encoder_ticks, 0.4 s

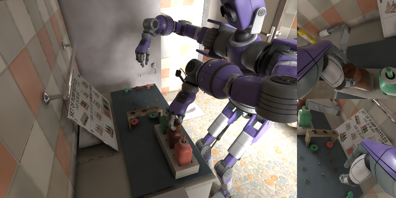R joints 135 99 -95 120 102 -68 -12, 394 -361 1066, 0 0 -100, 84 54 0, 10, tips 15 29 124, 15 65 125, 6 43 74, -10 40 65. L joints 126 35 -101 128 61 -98 117, 452 94 1001, 0 0 -100, -91 -42 1, 36, tips 16 -20 124, 23 -72 126, 6 -70 125, -11 -44 55. Torso joints 434. Base. Camera 744 548 1497, -30 -76 -57, -92 40 -5
3588,3176,969,3414,3207,1274,1912,10,15,29,124,15,65,125,6,43,74,-10,40,65,3483,2451,898,3508,2742,936,3378,36,16,-20,124,23,-72,126,6,-70,125,-11,-44,55,434,0,0,2048

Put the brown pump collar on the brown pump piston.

3588,3176,969,3414,3207,1274,1913,10,15,29,124,15,65,125,7,43,74,-10,41,66,3476,2448,894,3506,2733,938,3382,21,19,-46,117,22,-58,122,6,-60,121,-10,-43,56,434,0,0,2048
